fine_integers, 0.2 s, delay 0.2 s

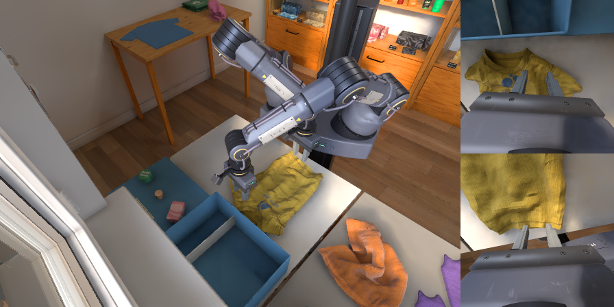R 272 17 56, -1 0 -100, -37 -93 0, 35. L 529 -86 56, 0 0 -100, -37 -93 0, 39. Base. Camera 977 216 814, -55 -41 -72, -54 84 -6
27217,1686,5560,30809,-5980,-103,3504,52898,-8579,5590,30850,-5913,25,3893,0,0,0

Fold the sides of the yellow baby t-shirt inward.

27203,1774,3274,30830,-6058,10,3504,52851,-8680,3256,30827,-5979,80,3893,-1,-1,0
